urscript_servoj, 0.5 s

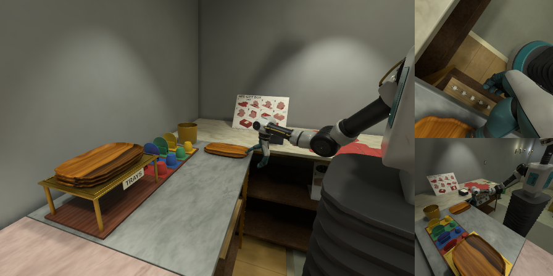R joints 32 21 63 21 -90 154, 551 -412 -14, 64 19 -74, -71 -21 -67, 85, tips 15 -4 124, 21 96 126, 4 96 125, -13 97 121, -28 96 107. Torso joints 378. Base. Camera 131 531 445, 59 -74 -32, -78 -63 2
servoj([0.5602, 0.3733, 1.0973, 0.3717, -1.5765, 2.6860])
rq_move(29)
set_thumb([0.015, -0.004, 0.124])
set_index([0.021, 0.096, 0.126])
set_middle([0.004, 0.096, 0.125])
set_ring([-0.013, 0.097, 0.121])
set_little([-0.028, 0.096, 0.107])
set_torso([0.378])
set_base([0.000, 0.000, 0.0000])

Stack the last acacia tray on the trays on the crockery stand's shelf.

servoj([0.3623, 0.4761, 1.3515, 0.4957, -1.6274, 2.7460])
rq_move(34)
set_thumb([0.015, -0.003, 0.125])
set_ring([-0.012, 0.097, 0.121])
set_little([-0.028, 0.097, 0.107])
set_base([0.000, 0.000, -0.0001])
